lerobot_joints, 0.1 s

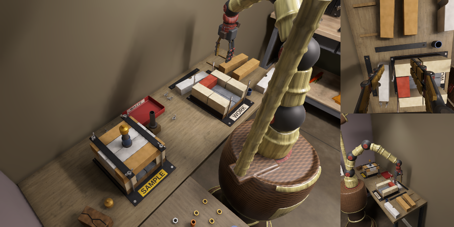R joints 12 18 26 83 0 53 -122, 630 -127 195, 0 1 -100, -94 -33 0, 73. Torso joints 276. Base. Camera -327 612 981, 62 -26 -74, -39 -92 0
{"j1.pos": 12.2, "j2.pos": 17.8, "j3.pos": 26.2, "j4.pos": 83.1, "j5.pos": 0.4, "j6.pos": 52.9, "j7.pos": -122.0, "grip.pos": 55, "t1.pos": 275.7, "forward.pos": 0.0, "left.pos": 0.0, "turn_left.pos": 0.0}

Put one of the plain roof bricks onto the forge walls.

{"j1.pos": 15.7, "j2.pos": 23.8, "j3.pos": 25.4, "j4.pos": 77.7, "j5.pos": 0.3, "j6.pos": 52.8, "j7.pos": -123.9, "grip.pos": 55, "t1.pos": 275.7, "forward.pos": 0.0, "left.pos": 0.0, "turn_left.pos": 0.0}
